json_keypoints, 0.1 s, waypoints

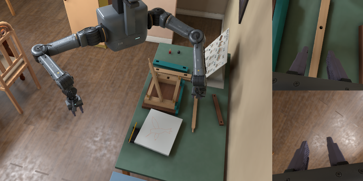R 334 -501 172, 5 3 -100, 2 -100 -3, 42. L 517 332 74, -27 21 -94, 63 78 0, 43. Base. Camera 1362 -541 1464, -60 27 -75, 44 90 -2
{"right": {"points": [328.0, -504.6, 291.5, 333.7, -470.3, 172.6, 334.9, -531.8, 170.8]}, "left": {"points": [549.1, 306.4, 187.0, 537.0, 356.2, 74.0, 497.5, 307.6, 74.2]}, "base": [0.0, 0.0, 0.000]}

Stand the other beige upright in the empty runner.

{"right": {"points": [328.1, -504.9, 292.1, 333.9, -470.5, 173.2, 335.1, -532.1, 171.4]}, "left": {"points": [548.1, 309.2, 182.9, 536.0, 359.0, 69.9, 496.3, 310.4, 70.2]}, "base": [-0.4, 0.2, 0.000]}
